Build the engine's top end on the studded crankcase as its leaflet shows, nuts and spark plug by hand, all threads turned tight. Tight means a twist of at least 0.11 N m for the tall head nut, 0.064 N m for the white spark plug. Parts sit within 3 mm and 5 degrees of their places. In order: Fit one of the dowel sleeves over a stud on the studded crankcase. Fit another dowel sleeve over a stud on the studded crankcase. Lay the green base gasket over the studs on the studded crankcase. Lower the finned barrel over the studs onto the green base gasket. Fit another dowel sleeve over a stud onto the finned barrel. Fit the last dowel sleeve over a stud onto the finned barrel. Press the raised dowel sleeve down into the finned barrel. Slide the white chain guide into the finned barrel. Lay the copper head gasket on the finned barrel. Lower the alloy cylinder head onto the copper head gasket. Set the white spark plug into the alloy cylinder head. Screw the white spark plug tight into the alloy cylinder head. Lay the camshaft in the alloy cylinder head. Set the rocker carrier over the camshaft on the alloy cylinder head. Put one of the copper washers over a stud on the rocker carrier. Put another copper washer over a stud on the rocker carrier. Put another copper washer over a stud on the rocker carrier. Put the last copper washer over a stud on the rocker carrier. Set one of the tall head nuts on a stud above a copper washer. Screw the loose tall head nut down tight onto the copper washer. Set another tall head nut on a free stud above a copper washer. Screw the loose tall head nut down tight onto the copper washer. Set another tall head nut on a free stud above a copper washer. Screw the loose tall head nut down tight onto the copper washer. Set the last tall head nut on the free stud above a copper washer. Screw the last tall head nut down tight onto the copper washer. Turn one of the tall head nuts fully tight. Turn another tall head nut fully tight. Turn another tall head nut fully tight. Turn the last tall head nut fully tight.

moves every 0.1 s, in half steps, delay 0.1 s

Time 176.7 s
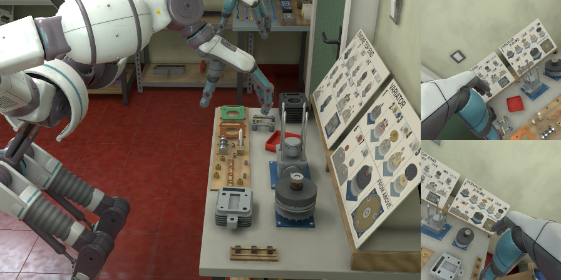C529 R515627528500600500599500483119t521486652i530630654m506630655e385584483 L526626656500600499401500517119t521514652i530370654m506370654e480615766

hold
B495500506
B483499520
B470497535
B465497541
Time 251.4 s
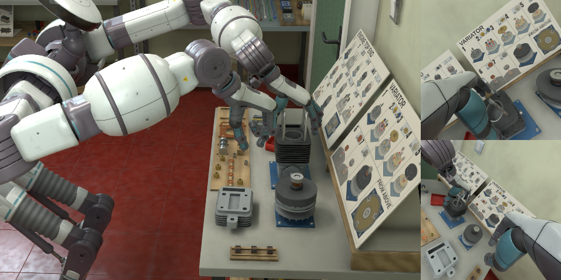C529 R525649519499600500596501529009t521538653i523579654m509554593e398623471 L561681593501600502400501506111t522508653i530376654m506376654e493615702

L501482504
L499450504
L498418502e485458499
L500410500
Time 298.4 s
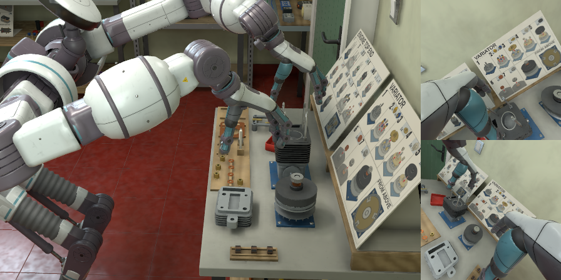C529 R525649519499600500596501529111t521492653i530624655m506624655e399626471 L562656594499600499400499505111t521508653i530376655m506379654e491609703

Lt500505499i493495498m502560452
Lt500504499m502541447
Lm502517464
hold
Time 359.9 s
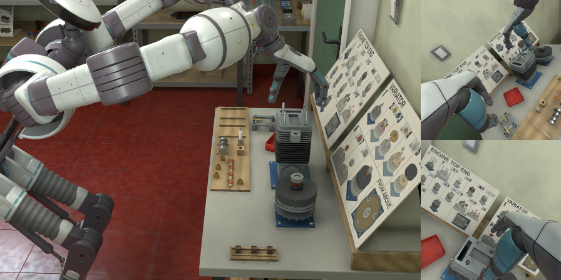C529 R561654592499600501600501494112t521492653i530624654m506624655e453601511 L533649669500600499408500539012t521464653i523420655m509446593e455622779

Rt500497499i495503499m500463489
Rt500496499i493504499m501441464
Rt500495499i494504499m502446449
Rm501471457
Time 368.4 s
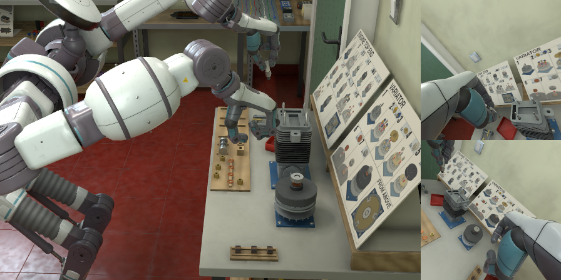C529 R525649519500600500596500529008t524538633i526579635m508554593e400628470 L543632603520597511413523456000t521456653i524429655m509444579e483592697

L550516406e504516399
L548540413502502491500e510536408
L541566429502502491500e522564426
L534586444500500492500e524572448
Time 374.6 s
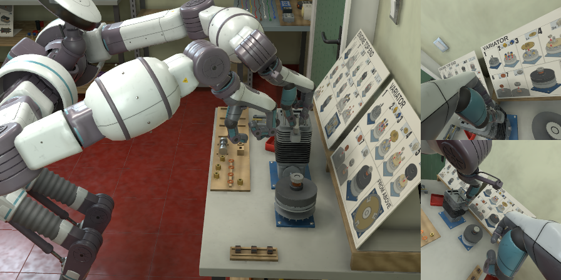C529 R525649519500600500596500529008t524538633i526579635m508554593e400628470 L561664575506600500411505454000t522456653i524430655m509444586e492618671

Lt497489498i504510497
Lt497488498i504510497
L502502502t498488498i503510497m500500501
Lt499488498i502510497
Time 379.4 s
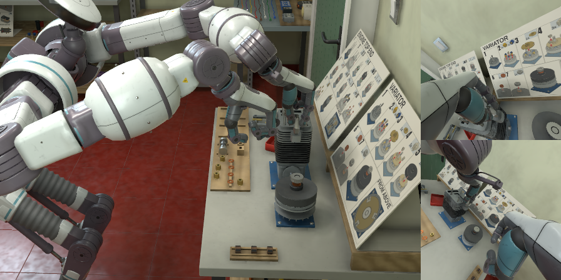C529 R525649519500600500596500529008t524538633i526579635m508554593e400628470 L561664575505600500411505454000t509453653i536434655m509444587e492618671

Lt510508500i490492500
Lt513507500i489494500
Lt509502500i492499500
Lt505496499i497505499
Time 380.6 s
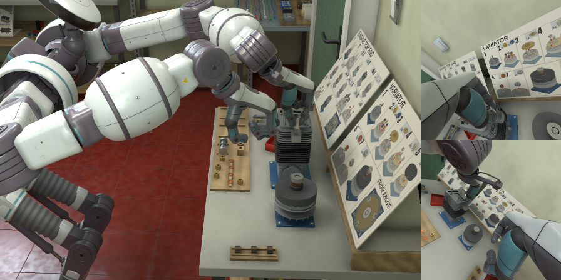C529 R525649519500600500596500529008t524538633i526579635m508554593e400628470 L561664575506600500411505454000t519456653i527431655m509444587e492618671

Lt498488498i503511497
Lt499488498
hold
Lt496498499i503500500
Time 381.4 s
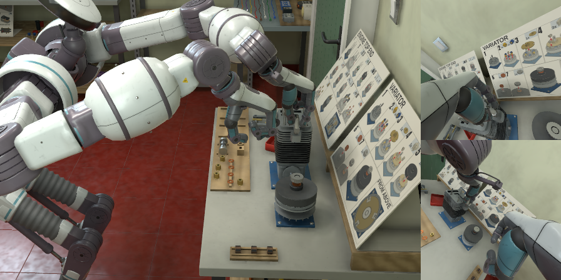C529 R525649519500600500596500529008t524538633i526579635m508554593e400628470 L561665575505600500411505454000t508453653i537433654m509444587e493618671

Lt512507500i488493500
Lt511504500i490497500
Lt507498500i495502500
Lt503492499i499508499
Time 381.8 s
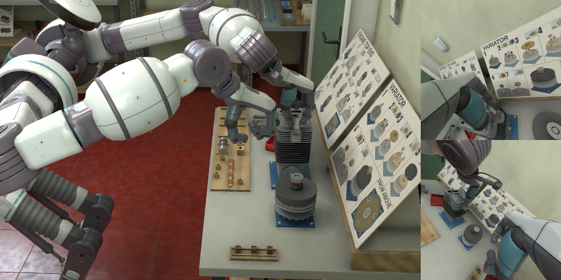C529 R525649519500600500596500529008t524538633i526579635m508554593e400628470 L561665575505600500411505454005t520460653i526425654m509444587e493618671

Lt502489498i501511498
Lt499491498i501510498
Lt498491498
Li502509497
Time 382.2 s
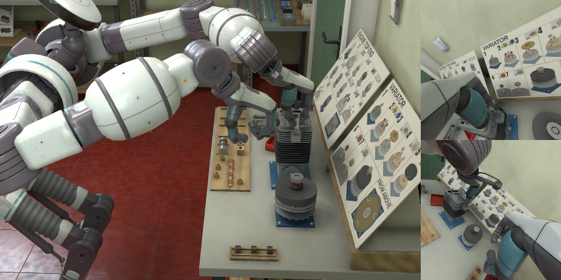C529 R525649519500600500596500529008t524538633i526579635m508554593e400628470 L561665575505600500411505454000t522457653i524429655m509444587e493618671

Lt497490498i503509497
Li505510497
Lt497489498
Lt497488498i503511497
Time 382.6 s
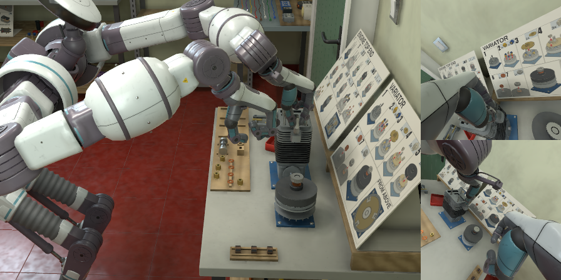C529 R525649519500600500596500529008t524538633i526579635m508554593e400628470 L561664575505600500411505454000t519456653i528431655m509444587e493618671

Lt498488498i502511498
Lt499488498
Lt496497500i503502500
Lt494499499i504498499
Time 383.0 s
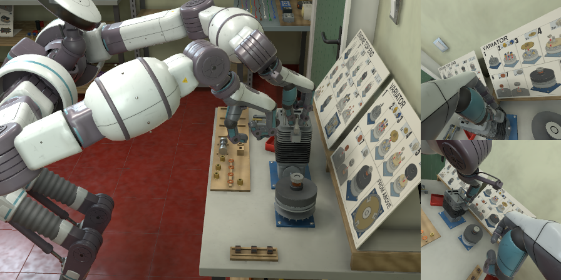C529 R525649519500600500596500529008t524538633i526579635m508554593e400628470 L561664575505600500411505454000t513453654i532435655m509444587e492618671

Lt495500499i505497500
Lt499503499i502495500
Lt505507500i495493500
Lt511508500i490493500
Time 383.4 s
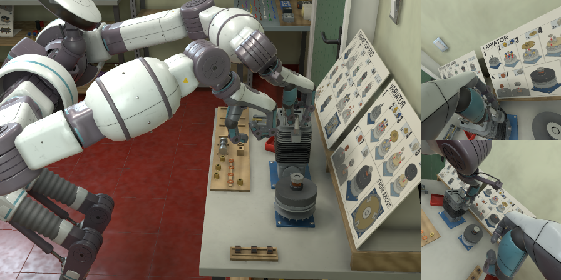C529 R525649519500600500596500529008t524538633i526579635m508554593e400628470 L561665575505600500411505454000t508453653i537432655m509444587e493618671

Lt512506500i488494500
Lt509501500i493500500
Lt504494499i497506499
Lt502489498i501511498
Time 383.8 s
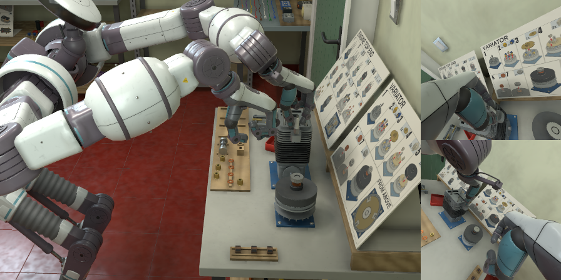C529 R525649519500600500596500529008t524538633i526579635m508554593e400628470 L561665575505600500411505454006t521461653i524425655m509444587e493618671

Lt499489498i501511498
hold
Lt498491498i502509497
Lt498491498i503509497
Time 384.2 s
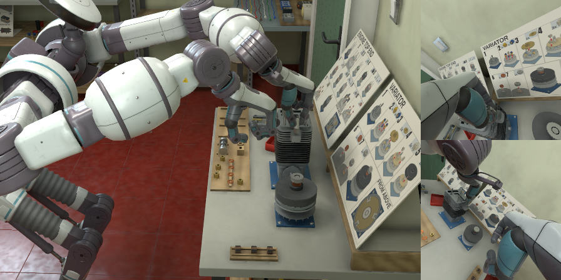C529 R525649519500600500596500529008t524538633i526579635m508554593e400628470 L561664575506600500411505454000t522456653i524430655m509444587e493618671

Lt497490498i504510497
Lt496489498i504510497
Lt497488498i504511497
Lt498488498i503511497
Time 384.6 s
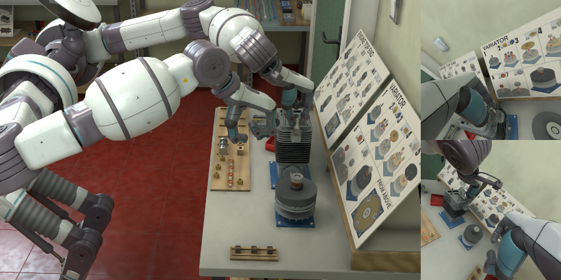C529 R525649519500600500596500529008t524538633i526579635m508554593e400628470 L561664575505600500411505454000t519456654i528430655m509444587e493618671

Lt499488498
Lt496496499i502502500
Lt495498499i503500500
Lt494500499i505498500
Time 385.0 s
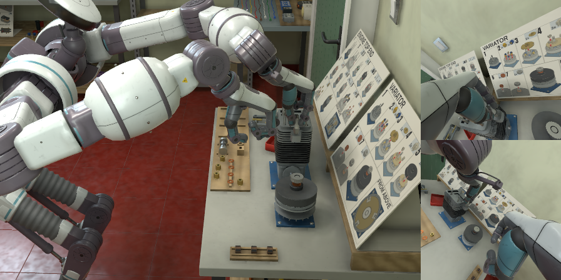C529 R525649519500600500596500529008t524538633i526579635m508554593e400628470 L560664575505600500411505454000t513453654i533434655m509444587e492618671

Lt497502500i503497500
Lt503506500i498494500
Lt509508500i491493500
Lt513507500i488493500
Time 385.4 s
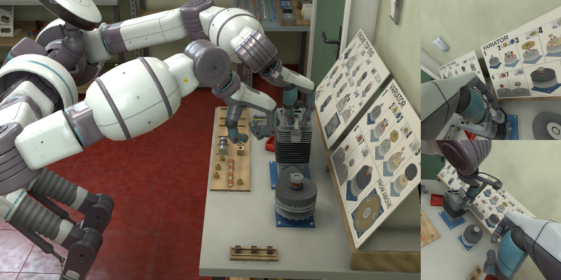C529 R525649519500600500596500529008t524538633i526579635m508554593e400628470 L561665575505600500411505454000t509454653i536431655m509444587e493618671

Lt510503500i491497500
Lt506497499i496503499
Lt503491498i500509498
Lt502489498i502511498
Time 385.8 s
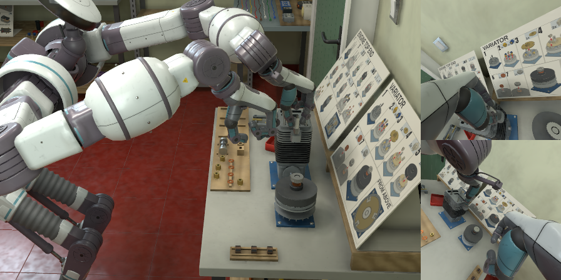C529 R525649519500600500596500529008t524538633i526579635m508554593e400628470 L561665575505600500411505454004t522460653i524426655m509444587e493618671

Lt499491498i501510498
Li501509498
L500502500t497491498i502509497
Lt497490498i503509497
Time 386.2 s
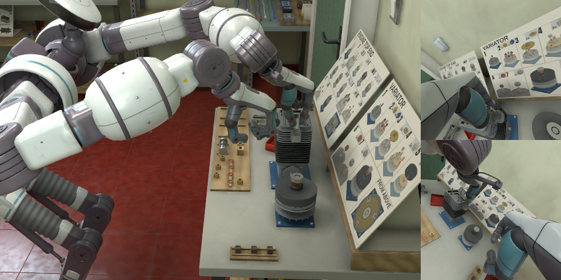C529 R525649519500600500596500529008t524538633i526579635m508554593e400628470 L561664575506600500411505454000t522457653i524430655m509444587e493618671

Lt497489498i505510497
Lt497488498
Lt497488498i503511497
Lt499488498i502511497
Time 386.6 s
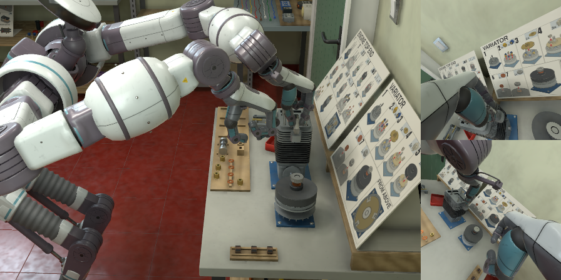C529 R525649519500600500596500529008t524538633i526579635m508554593e400628470 L561664575505600500411505454000t517455654i529431655m509444587e493618671

hold
Lt496497499i503502500
Lt494500499i505498500
Lt495501499i504497500
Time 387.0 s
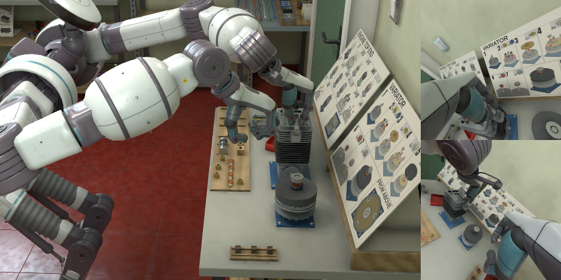C529 R525649519500600500596500529008t524538633i526579635m508554593e400628470 L560664575505600500411505454000t512452654i533435655m509444587e493618671

Lt500504500i500494500
Lt507507500i494493500
Lt512508500i489493500
Lt512506500i490495500
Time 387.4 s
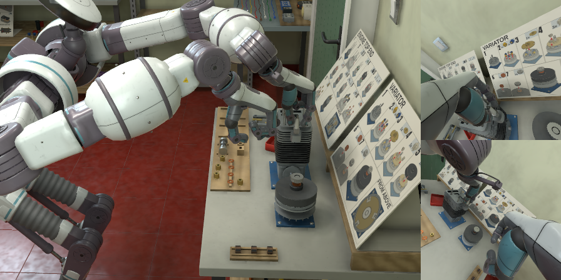C529 R525649519500600500596500529008t524538633i526579635m508554593e400628470 L561665575505600500411505454001t513457653i532428655m509444587e493619671

Lt508500500i494501500
Lt503493499i498507499
Lt502489498i501511498
Lt499490498i501510498
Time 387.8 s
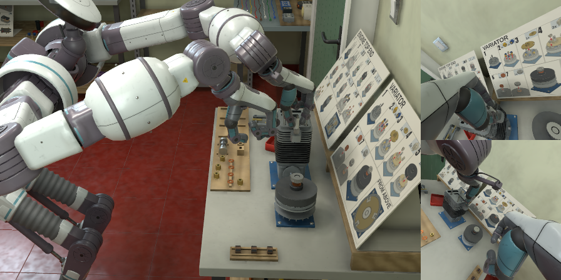C529 R525649519500600500596500529008t524538633i526579635m508554593e400628470 L561665575505600500411505454001t523457653i524429654m509444587e493619671

hold
Lt498491498i502509497
Lt497490498i503509497
Lt496490498i504510497
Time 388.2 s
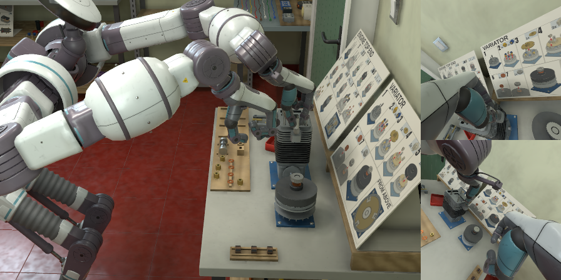C529 R525649519500600500596500529008t524538633i526579635m508554593e400628470 L561665575506600500411505454000t521456653i525430655m509444587e493618671

Lt497489498i504510498
Lt498488498i504511498
Lt499488498i503511497
Lt499488498
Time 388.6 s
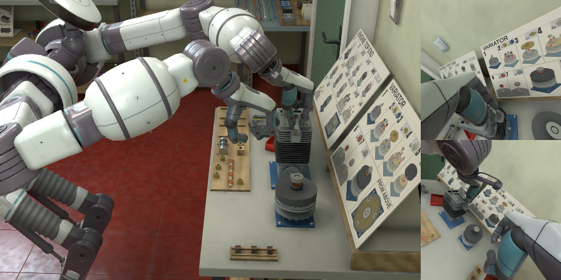C529 R525649519500600500596500529008t524538633i526579635m508554593e400628470 L561664575505600500411505454000t516454654i531433655m509444587e493618671

Lt495496499i502502499
Lt495499499i504499500
Lt495500499i505497500
Lt498502499i502496500
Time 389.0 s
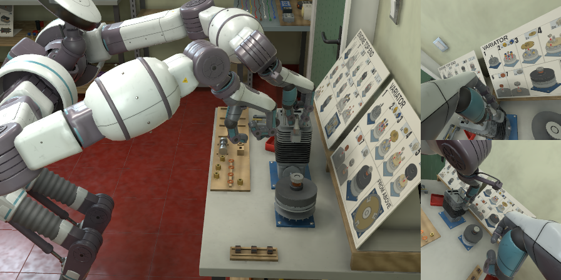C529 R525649519500600500596500529008t524538633i526579635m508554593e400628470 L561665575505600500411505454000t509453653i536434655m509444587e493619671

Lt504506500i496493500
Lt510508500i490493500
Lt512507500i488494500
Lt509502500i492499500
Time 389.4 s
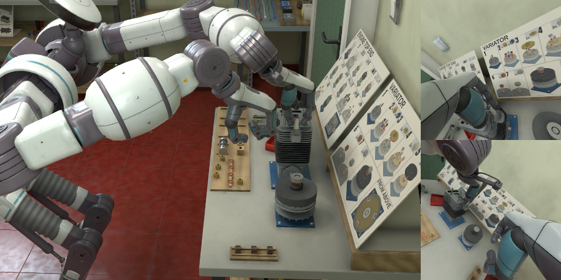C529 R525649519500600500596500529008t524538633i526579635m508554593e400628470 L561665575505600500411505454005t518460653i528426655m509444587e493619671

Lt505496499i497505499
Lt503490499i501510499
Lt501489498i501510498
Lt499491498i501509498
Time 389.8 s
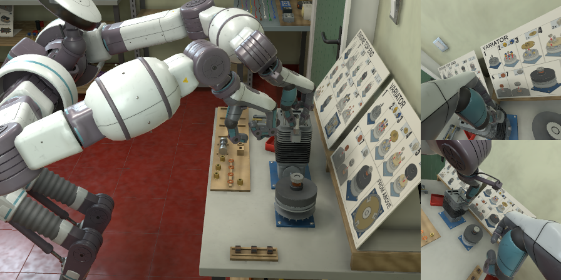C529 R525649519500600500596500529008t524538633i526579635m508554593e400628470 L561665575505600500411505454000t522457653i525429655m509444587e493618671

Lt498491498
Lt498491498i503509497
Lt497490498i504510497
Lt497489498i505510497
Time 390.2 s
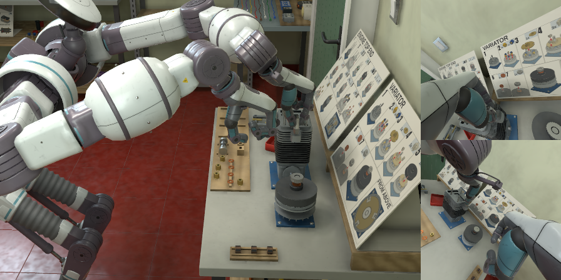C529 R525649519500600500596500529008t524538633i526579635m508554593e400628470 L561665575505600500411505454000t520456653i526430655m509444587e493618671

Lt497489498i504510497
Lt498488498i503511497
Lt499488498
Li500510498
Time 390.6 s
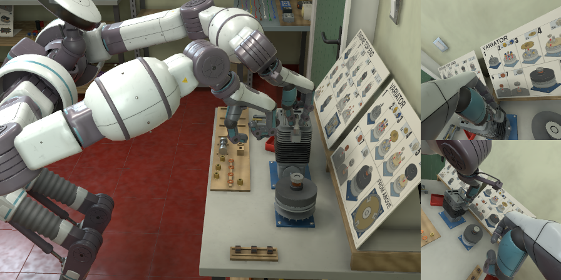C529 R525649519500600500596500529008t524538633i526579635m508554593e400628470 L561664575505600500411505454000t514453654i532434655m509444587e493618671

Lt496498499i503500500
Lt494500499i505498500
Lt495502500i503496500
L502502502t501505500i499493500
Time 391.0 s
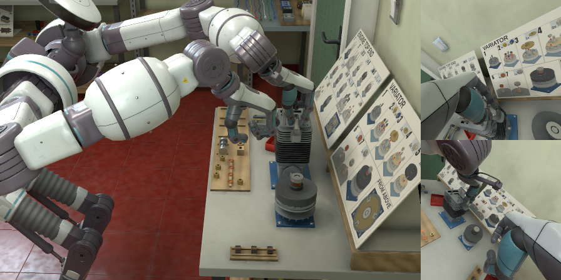C529 R525649519500600500596500529008t524538633i526579635m508554593e400628470 L561665575505600500411505454000t508453653i537433655m509444587e493619671

Lt508507500i492492500
Lt513507500i489493500
Lt511504500i490497500
Lt507499499i495502499
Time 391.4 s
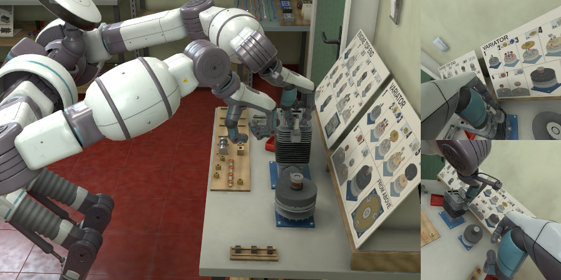C529 R525649519500600500596500529008t524538633i526579635m508554593e400628470 L561665575505600500411505454005t518460653i527425655m509444587e493619671

Lt503492499i499508499
Lt501489498i501511498
Lt499490498i502510498
hold
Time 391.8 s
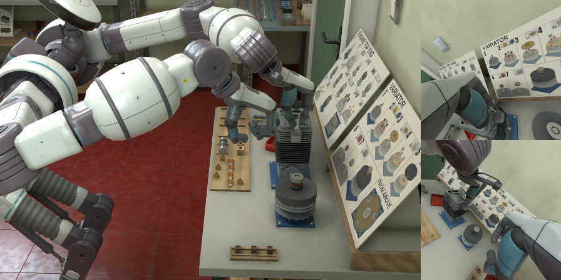C529 R525649519500600500596500529008t524538633i526579635m508554593e400628470 L561665575505600500411505454000t522457653i524429655m509444587e493619671

Lt498491498
Lt497490498i503509498
Li504510498
Lt496489498i504510497
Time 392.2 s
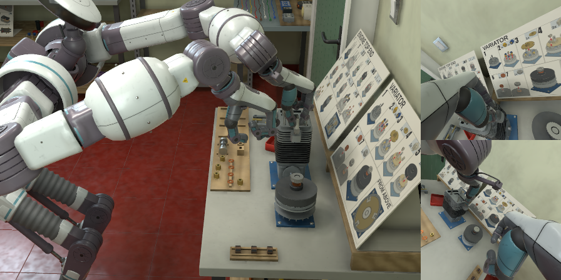C529 R525649519500600500596500529008t524538633i526579635m508554593e400628470 L561665575506600500411505454000t520456654i527430655m509444587e493619671

Lt497488498i503511497
Lt498488498i502510497
Lt500488498i501510497
Lt496497499i503501500
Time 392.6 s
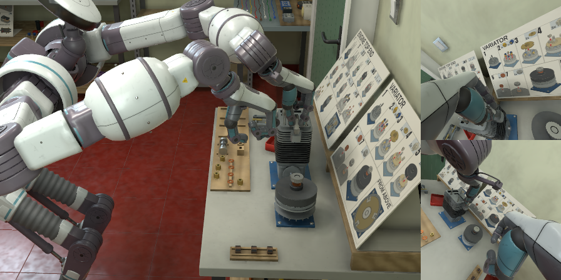C529 R525649519500600500596500529008t524538633i526579635m508554593e400628470 L561665575505600500411505454000t514453654i532434655m509444587e493619671

Lt494499499i504499500
Lt494500499i504497500
Lt499503500i501495500
Lt506507500i496493500
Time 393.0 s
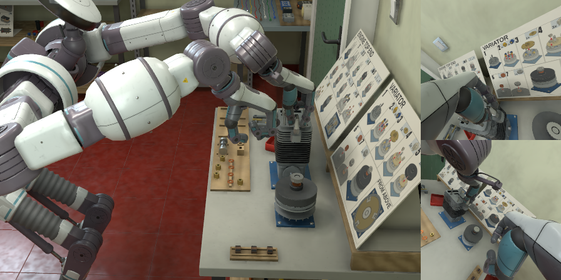C529 R525649519500600500596500529008t524538633i526579635m508554593e400628470 L561665575505600500411505454000t508453653i536433655m509444587e493619671

Lt511508500i490493500
Lt512506500i489494500
Lt509501500i493499500
Lt505494499i498506499
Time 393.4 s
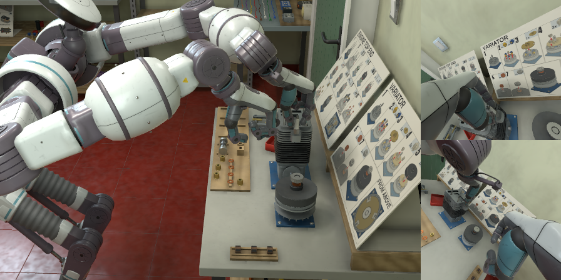C529 R525649519500600500596500529008t524538633i526579635m508554593e400628470 L561665575505600500411505454006t520460653i526425655m509444587e493619671

Lt502489498i500511498
Lt499490498i501511498
hold
Lt498491498
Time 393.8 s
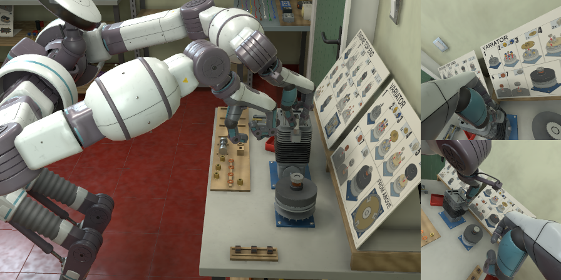C529 R525649519500600500596500529008t524538633i526579635m508554593e400628470 L561665575506600500411505454000t522457653i524430655m509444587e493619671

Lt498490498i503509497
Lt497490498i504509497
Lt496489497i504510497
Lt496488497i504510497
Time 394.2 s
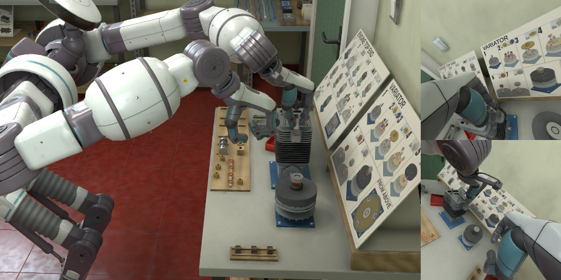C529 R525649519500600500596500529008t524538633i526579635m508554593e400628470 L561665575505600500411505454000t520456654i527430655m509444587e493619671

Lt497488498i503511497
Lt499488498
Lt496496500i502502500
Lt495498499i504500500
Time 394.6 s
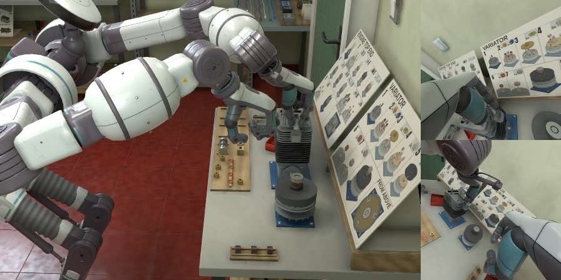C529 R525649519500600500596500529008t524538633i526579635m508554593e400628470 L561665575505600500411505454000t514453654i532434655m509444587e493619671

Lt494500499i505498500
Lt497501499i503497500
Lt503505500i498494500
Lt509508500i491492500
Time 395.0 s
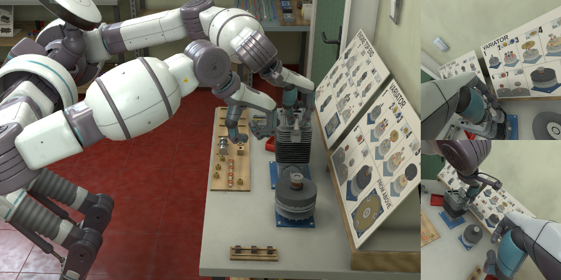C529 R525649519500600500596500529008t524538633i526579635m508554593e400628470 L561665575505600500411505454000t508453653i537432655m509444587e493619671

Lt513507500i488493500
Lt510503500i491497500
Lt506497499i496504499
Lt503491499i500509499
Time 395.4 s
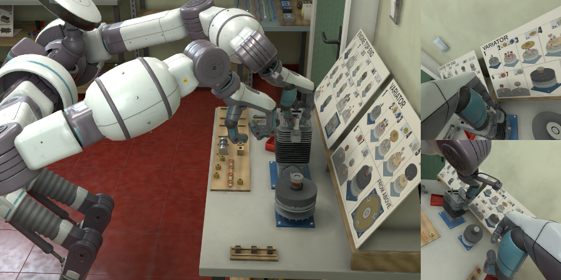C529 R525649519500600500596500529008t524538633i526579635m508554593e400628470 L561665575505600500411505454004t522460653i524426654m509444587e493619671

Lt501489498i501511498
Lt499491498i501509498
L500502500t498491498
Lt498491498i503509498
Lt497490498
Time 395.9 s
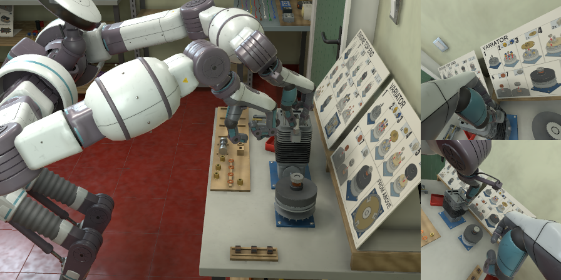C529 R525649519500600500596500529008t524538633i526579635m508554593e400628470 L561665575506600500411505454000t522456653i524430655m509444587e493619671

Li504510497
Lt497489498i504511497
Lt497488498i504511497
Lt498488498i502511497
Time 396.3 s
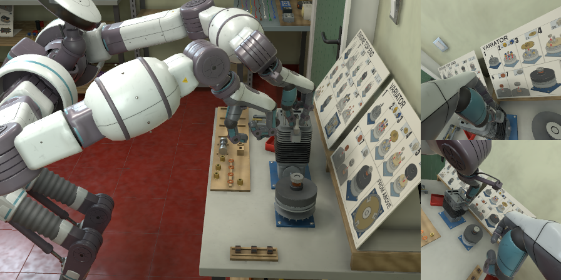C529 R525649519500600500596500529008t524538633i526579635m508554593e400628470 L561665575506600500411505454000t518455654i529431655m509444587e493619671

Lt500488498
Lt496497499i503501500
Lt494500499i505498500
hold
